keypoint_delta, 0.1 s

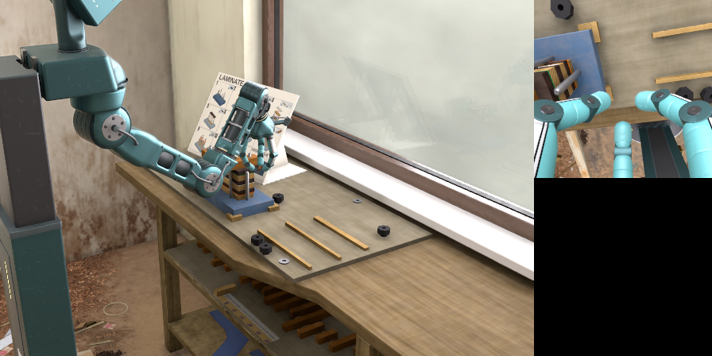R -26 728 1931, 1 100 3, -12 3 -99, 29, tips 0 -23 152, 20 11 152, -20 11 152. Base. Camera 926, 0 37 93, 100 0 0

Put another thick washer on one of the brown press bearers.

R516512450510498500509500509t500500500i500500500m501499500 B500500500
